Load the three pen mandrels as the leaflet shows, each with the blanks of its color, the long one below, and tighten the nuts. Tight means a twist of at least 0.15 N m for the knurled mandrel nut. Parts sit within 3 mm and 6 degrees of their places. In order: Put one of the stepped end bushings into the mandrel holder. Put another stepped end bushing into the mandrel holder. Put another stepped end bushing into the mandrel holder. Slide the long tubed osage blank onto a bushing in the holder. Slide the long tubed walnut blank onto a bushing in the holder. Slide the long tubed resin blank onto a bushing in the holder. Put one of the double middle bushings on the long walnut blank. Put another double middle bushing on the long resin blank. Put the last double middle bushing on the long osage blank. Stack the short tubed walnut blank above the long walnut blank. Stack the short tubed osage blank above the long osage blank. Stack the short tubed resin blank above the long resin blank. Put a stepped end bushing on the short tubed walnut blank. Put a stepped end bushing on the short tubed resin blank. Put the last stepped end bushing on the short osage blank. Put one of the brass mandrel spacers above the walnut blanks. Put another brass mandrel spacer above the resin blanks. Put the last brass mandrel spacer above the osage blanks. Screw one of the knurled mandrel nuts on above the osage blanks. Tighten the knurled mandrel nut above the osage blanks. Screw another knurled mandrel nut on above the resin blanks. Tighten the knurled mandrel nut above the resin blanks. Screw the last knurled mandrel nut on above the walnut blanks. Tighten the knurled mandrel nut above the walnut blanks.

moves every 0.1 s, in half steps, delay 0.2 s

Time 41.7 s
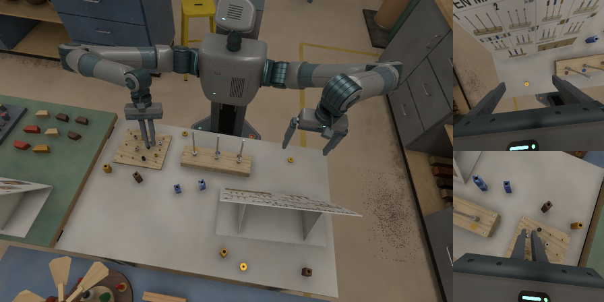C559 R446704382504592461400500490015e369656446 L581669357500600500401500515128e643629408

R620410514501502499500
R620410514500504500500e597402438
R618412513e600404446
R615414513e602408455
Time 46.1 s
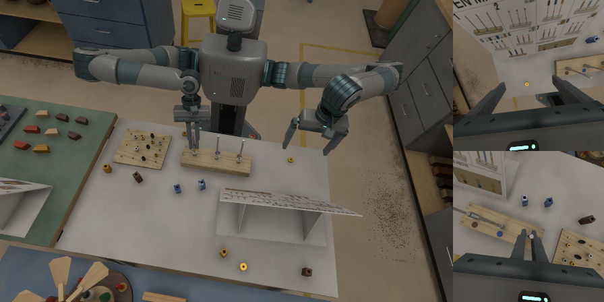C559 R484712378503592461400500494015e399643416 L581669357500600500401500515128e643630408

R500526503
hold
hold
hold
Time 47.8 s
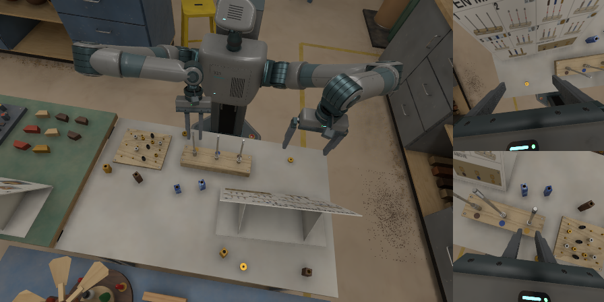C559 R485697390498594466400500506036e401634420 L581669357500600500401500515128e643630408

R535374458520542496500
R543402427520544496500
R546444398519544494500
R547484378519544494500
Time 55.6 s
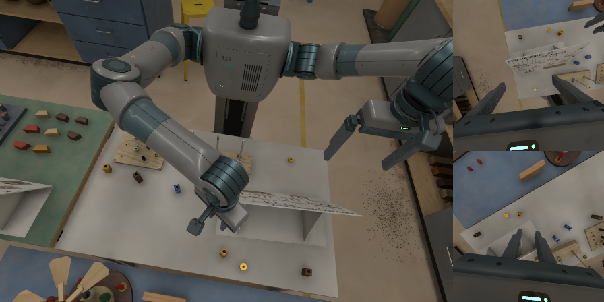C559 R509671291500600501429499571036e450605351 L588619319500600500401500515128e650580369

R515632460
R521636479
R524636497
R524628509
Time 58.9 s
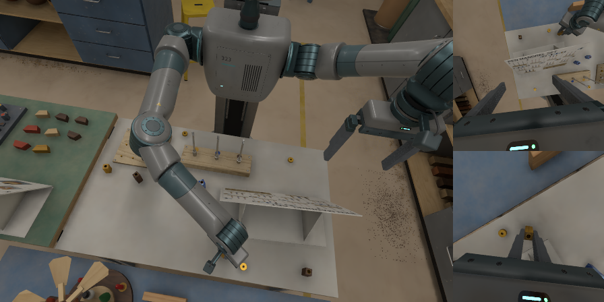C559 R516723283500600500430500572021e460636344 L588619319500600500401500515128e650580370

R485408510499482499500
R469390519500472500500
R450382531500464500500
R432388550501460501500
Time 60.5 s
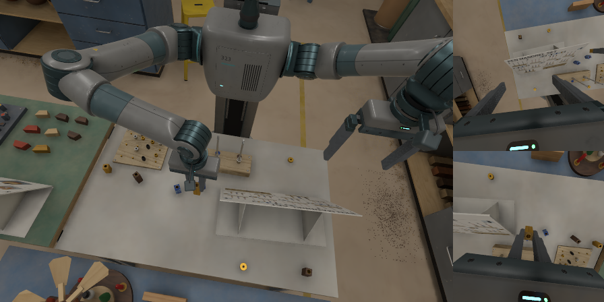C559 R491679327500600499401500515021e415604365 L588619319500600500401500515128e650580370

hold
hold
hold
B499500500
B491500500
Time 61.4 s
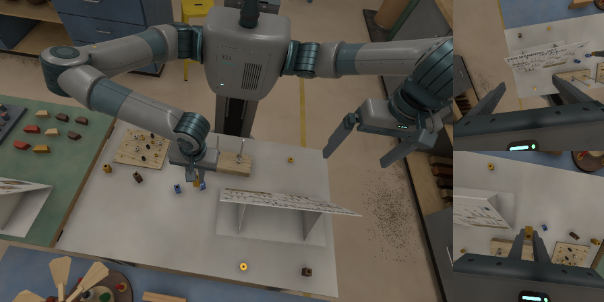C559 R492679338500600501401500514021e415604374 L589620328500600501401500515128e652580378

B441499501
B448499500
B461500500
B477500500
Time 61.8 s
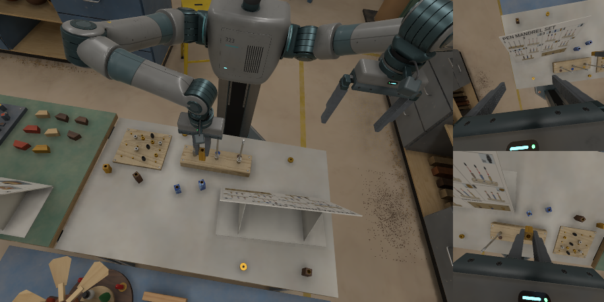C559 R495678363500600500401500514021e418604396 L592619353500600500401500515128e655580401

R498502494
hold
hold
hold
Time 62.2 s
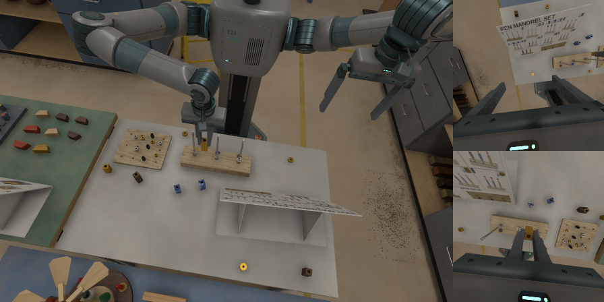C559 R495679364500600501401500514021e419604402 L593620355500600500401500514128e655580406

hold
hold
hold
hold
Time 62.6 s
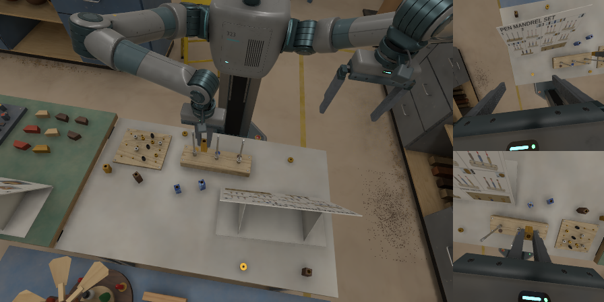C559 R495678366500600500401500513021e419604402 L593619356500600500401500514128e655580406

hold
hold
hold
hold
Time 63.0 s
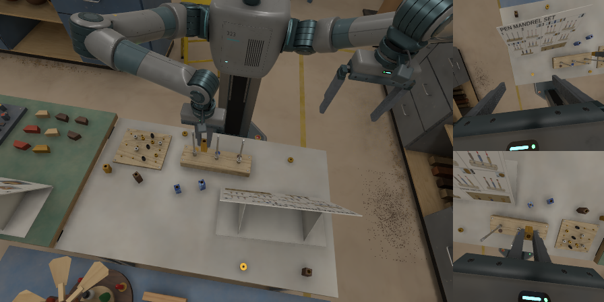C559 R495678365500600500401500513021e419604402 L593619355500600500401500514128e655580406

hold
R499486523
R496474544
R491456577
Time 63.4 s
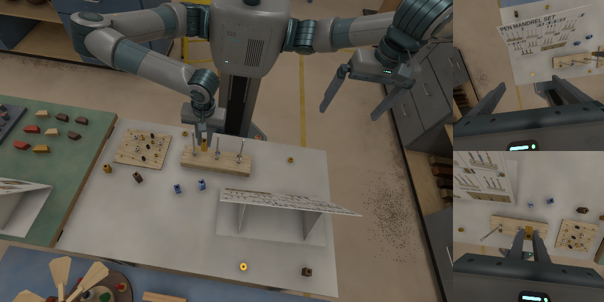C559 R495678366500600500401500513021e419604402 L593619355500600500401500514128e655580406

R483446598
R462450605
R446462596
R442480562
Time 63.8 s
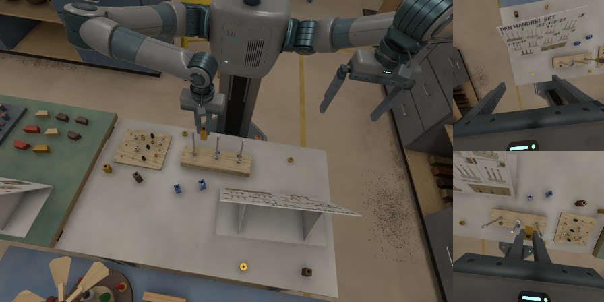C559 R492670380500600499401500513021e413598408 L593619356500600500401500514128e655580406

R452492527
R470498505
R486500499
hold
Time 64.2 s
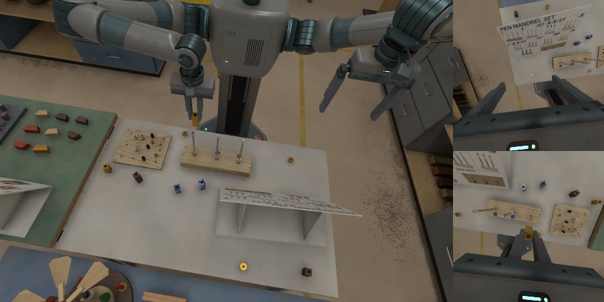C559 R485669385501600500401501513021e405599415 L593619356500600500401500514128e655580406

hold
hold
hold
hold
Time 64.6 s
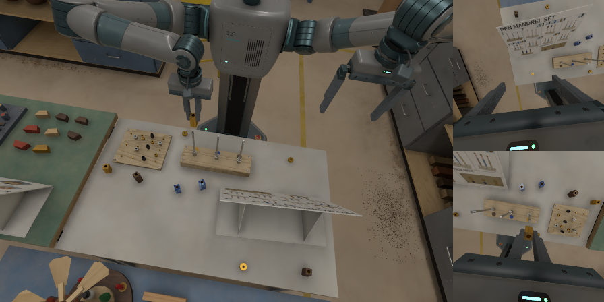C559 R485669385500600500401500513021e405599415 L593619356500600500401500514128e655580406

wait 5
R497500487
R496500474
R495504467e508504491
R495506470
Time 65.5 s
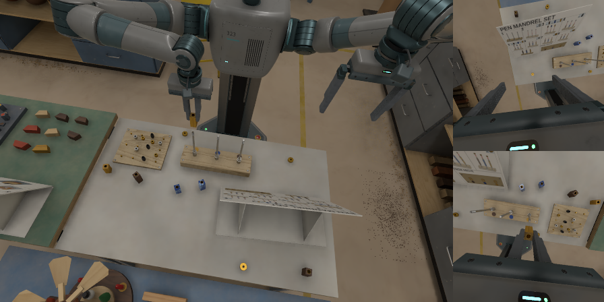C559 R485669384500600500401500513021e405599415 L593619356500600500401500514128e655580406

R496508480
R498506491
R499506499
R499508501
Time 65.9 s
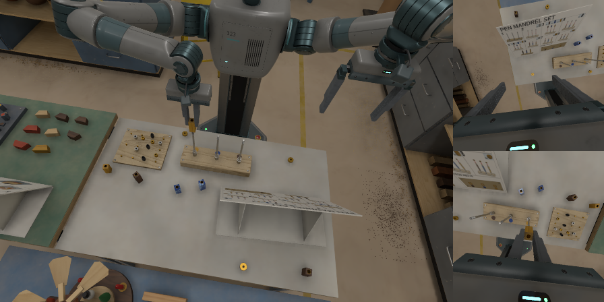C559 R484670380500600500401500514021e406600414 L593619355500600500401500514128e655580406

R500510503
R500516503
R500532503
R500554503
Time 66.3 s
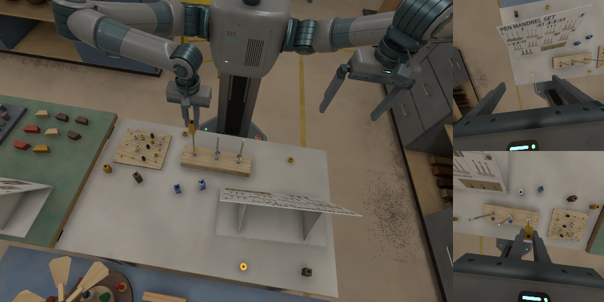C559 R484672379500600500401500513021e406600413 L593619356500600500401500514128e655580406

R499578501
R499596501
R499606501
R500608503e500558479
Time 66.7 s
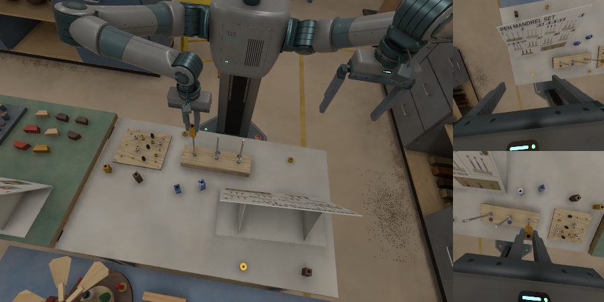C559 R484680379500600500401500514021e406606411 L593619356500600500401500514128e655580406

R500598503
R500582503
R500560503
R498542504
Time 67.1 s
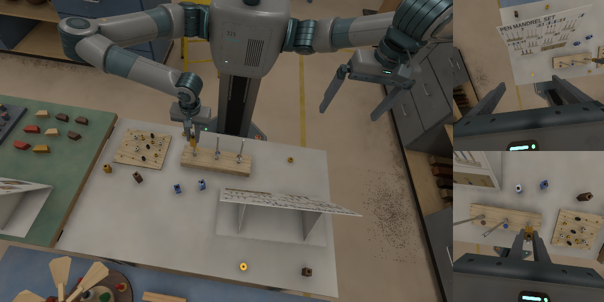C559 R484699379500600500401500513021e406615408 L593619356500600500401500514128e655580406

R500528503
R500522503
R500514503
hold
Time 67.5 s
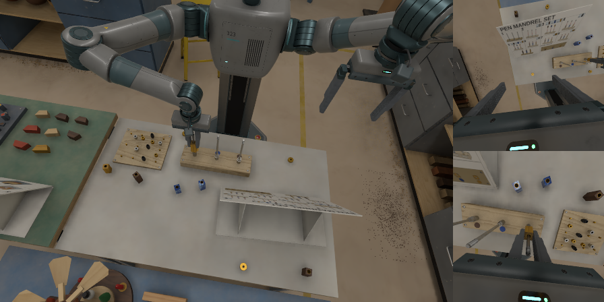C559 R484705379500600500401500513021e406619407 L593619356500600500401500514128e655580406

hold
hold
R499500501500500500515
hold
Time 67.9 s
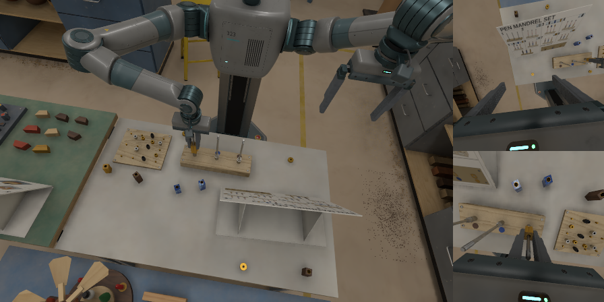C559 R484706379500600500401500513021e406620407 L593619356500600500401500514128e655580406

hold
R500498503
R501496507
R504486526
R504476550499502501500
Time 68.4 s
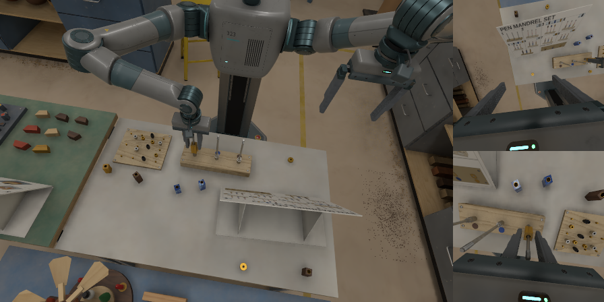C559 R484706379500600500401500514036e406620407 L593619356500600500401500514128e655580406

R495468579496506501500
R480468592493510501500e471472537
R455482567487520503500
R429498523483530505500
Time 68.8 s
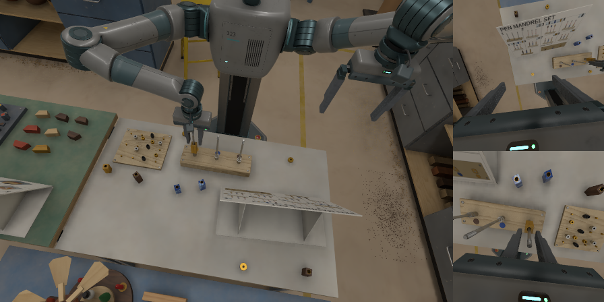C559 R484702389500600498401500516036e403617410 L593619355500600500401500514128e655580406

R405514472480534504500
R390520437481532506500
R385522415481530506500e447524558
R384522408483530507500
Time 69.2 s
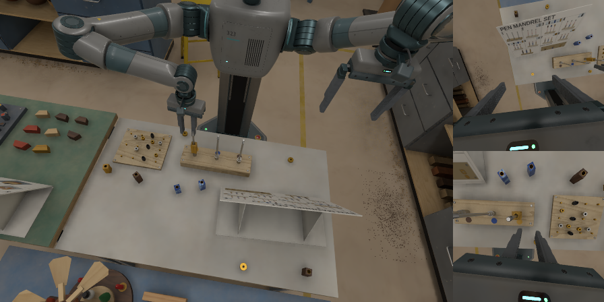C559 R473702390497599490404500530036e394617419 L593619356500600500401500514128e655580406

R385522404481532509500
R384520402481532512500
R386520401479534513500e485520516
R386518401478534514500e491516508
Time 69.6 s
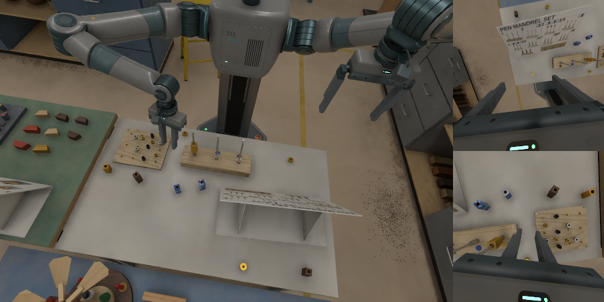C559 R455706375491598482411500545036e387621426 L593619356500600500401500514128e655580406

R388520404481532514500e497516500
R395520411482530513500e502518493
R418526431487524512500
R442528453490518509500
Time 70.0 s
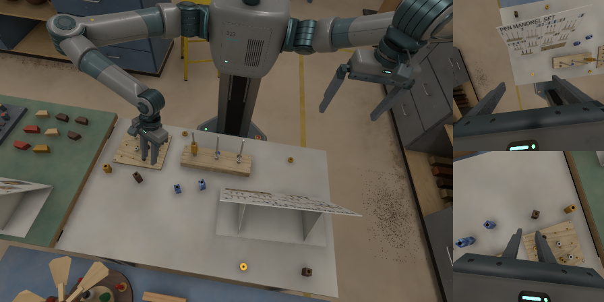C559 R435710358479594474422500562036e386624428 L593619356500600500401500514128e655580406

R469522474
hold
hold
hold
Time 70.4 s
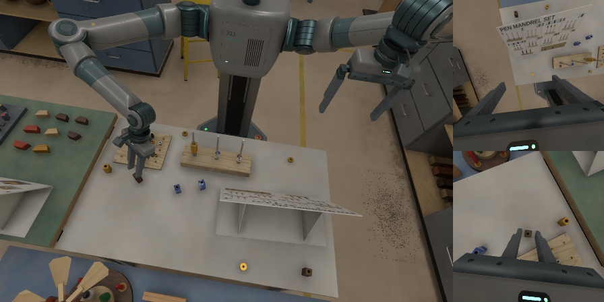C559 R428714352474592472427500568036e386626426 L593619356500600500401500514128e655579406

hold
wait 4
R503496500
hold
hold
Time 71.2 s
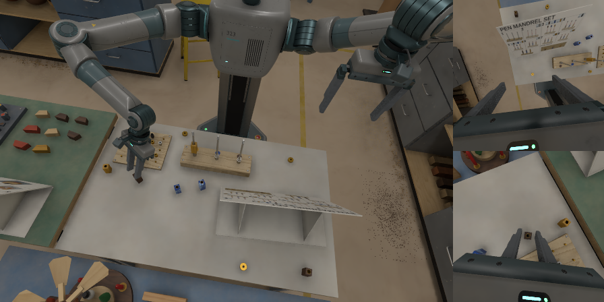C559 R428714351473592472427500568036e386626426 L593619356500600500401500514128e655579406

R501498501
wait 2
R500514503
R500530506500498500500
R500542506
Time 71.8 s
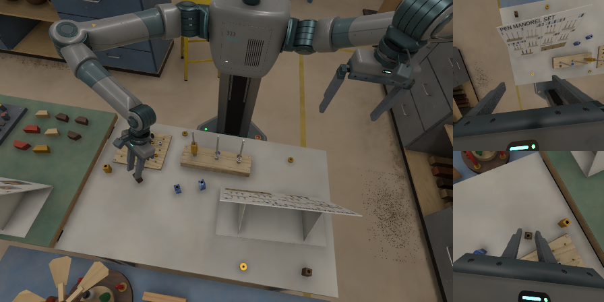C559 R428715351473592472427500568036e387627426 L593619356500600500401500514128e655579406

R498542504
R499536501
R500526503
R501516501
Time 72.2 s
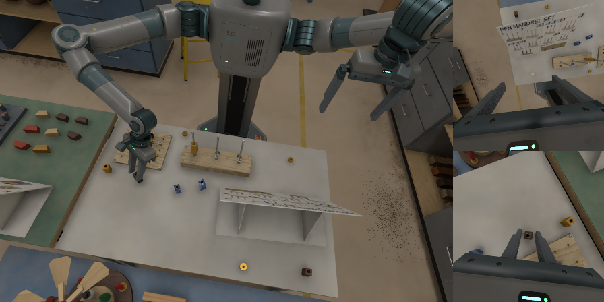C559 R428721351474592472426500568036e387630425 L593619356500600500401500514128e655579406

R501506501
hold
hold
hold
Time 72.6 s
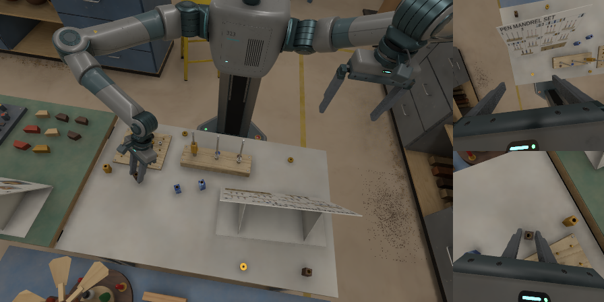C559 R428723351474592471426500568036e387632425 L593619356500600500401500514128e655579406

R500498503500500500464
hold
hold
hold
R500488503
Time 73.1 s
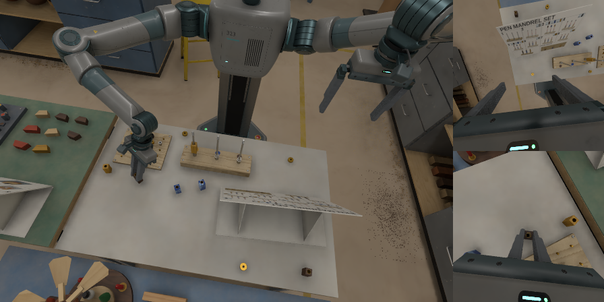C559 R428723351474592472426500568021e387632425 L593619356500600500401500514128e655579406

R500470503499498501500e500484503
R507442502499494501500e498466507
R518412503500490500500e501452507
R545398506500486500500e507448499
R573398510500482500500e521446484
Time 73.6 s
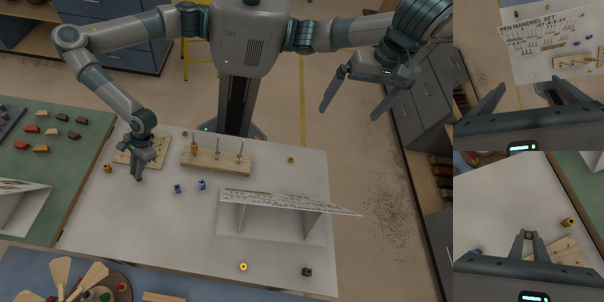C559 R429717352474592470425500566021e386628426 L593619356500600500401500514128e655580406

R601410512500480500500e535448467
R618422513500480500500
R628430515501480499500
R629434516500482500500
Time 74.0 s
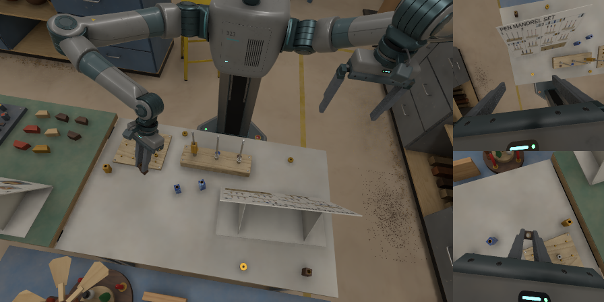C559 R444700353478592467418500557021e390619423 L593619356500600500401500514128e655580406

R631436518500482500500e569452439
R631438518500482500500e574452439
R632438516500482500500e583448440
R632438516501480499500e587448444
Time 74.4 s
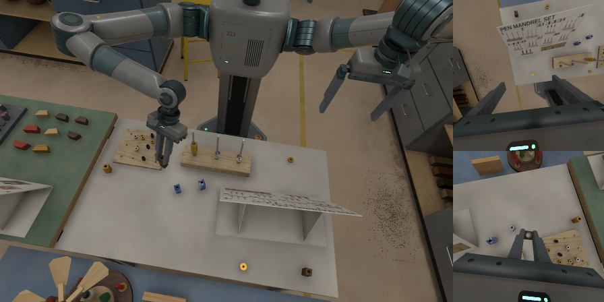C559 R465690355481592465412500548021e400612414 L593619356500600500401500514128e655579406

R634438518501480499500e590450447
R632436516501480499500
R632438519500482500500
R631438521500482500500
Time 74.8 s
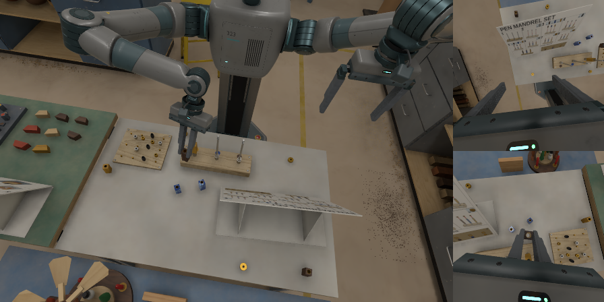C559 R484682358484592464408500540021e414603405 L593619356500600500401500514128e655580406

R630440526500482500500
R631444533500482500500e603454468
R629452546500480500500
R624462561499480499500
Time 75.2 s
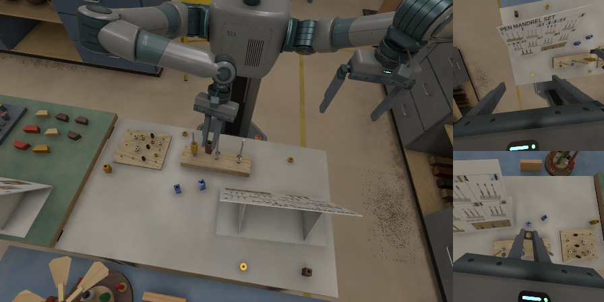C559 R505672361487592463405499531021e430596399 L593619356500600500401500514128e655580406

R615474575500478497500
R604486587500480497500
R583494576501482499500
R559502549
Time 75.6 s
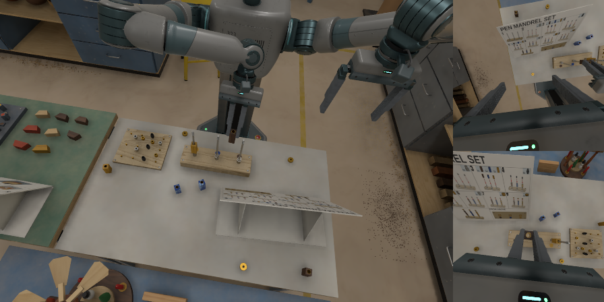C559 R526667373493592461402500518021e446590396 L593619356500600500401500514128e655580406

R536504522500492500500
R518504505
hold
hold
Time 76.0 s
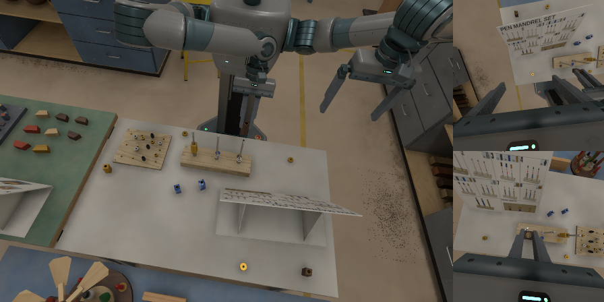C559 R532668377494592461401500514021e453589395 L593619356500600500401500514128e655580406

hold
hold
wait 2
R497498503
hold
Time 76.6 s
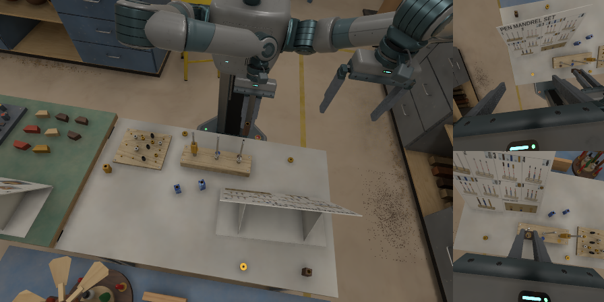C559 R532668377494592461401500514021e454589394 L593619356500600500401500514128e655580406

R494498502
R494498502
R494498502
hold
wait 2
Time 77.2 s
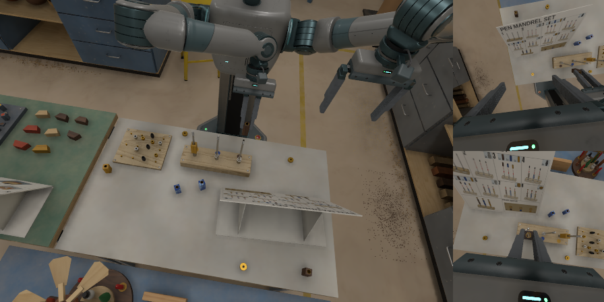C559 R532668377494592461401500514021e453589395 L593619356500600500401500514128e655580406

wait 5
R496498490
R494500476
R493502468
R493506468e492510497
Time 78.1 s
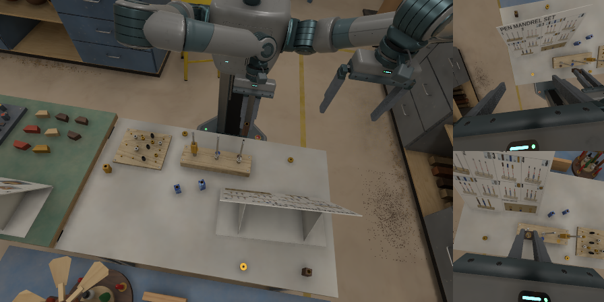C559 R531668376494592461401500514021e452589394 L593619356500600500401500514128e655580406

R496508480
R496508490
R499508499
R499508501
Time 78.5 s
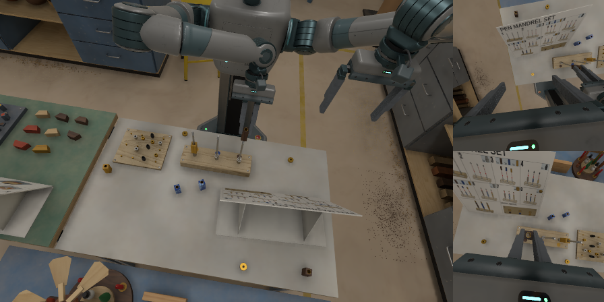C559 R531670371494592461401500514021e452591394 L593619355500600500401500514128e655580406

R497510503
R497516503
R498532504
R498552504
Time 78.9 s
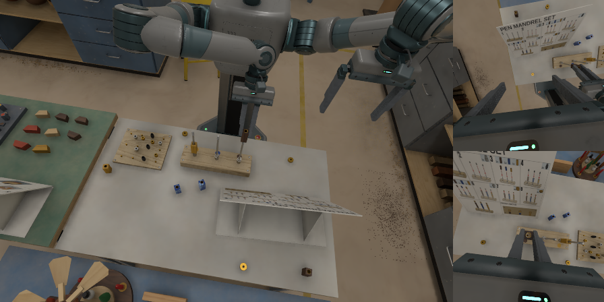C559 R531671371494592461401500514021e452592394 L593619356500600500401500514128e655580406

R500576503
R500596503
R497606503
R497608503e512572471
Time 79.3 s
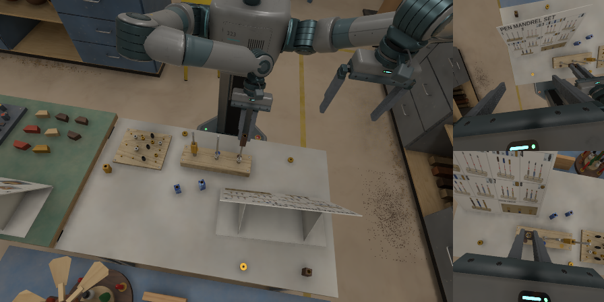C559 R531682371494592461401500514021e453598390 L593619356500600500401500514128e655580406

R498598504e513566475
R498584504e510554481
R498560504
R497542503
